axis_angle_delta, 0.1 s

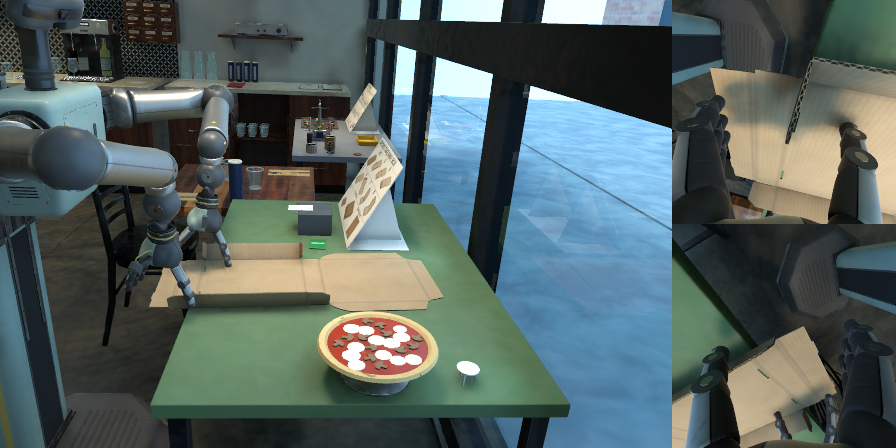R 335 -170 857, -11 18 -98, -93 33 17, 126, tips 0 -75 145, 23 74 147, 0 74 147, -23 74 147. L 378 59 830, -13 -16 -98, 98 13 -15, 126, tips 0 76 145, 23 -73 147, 0 -74 147, -23 -74 147. Base. Camera 655 -1282 1459, 6 93 -36, 100 -5 4

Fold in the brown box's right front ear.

right position: -3.5 1.8 -1.0; rotation: 0.16 0.99 0.00 1.2; thumb: 0.0 0.0 0.0; index: 0.0 0.0 0.0; middle: 0.0 -0.1 0.0; ring: 0.0 -0.1 0.0
left position: 0.0 0.0 -0.4; rotation: -0.19 0.98 -0.10 1.8; thumb: 0.0 0.0 0.1; index: 0.0 -0.1 0.0; middle: 0.0 0.0 0.0; ring: 0.0 0.0 0.0
base: 0.0 0.0 0.0
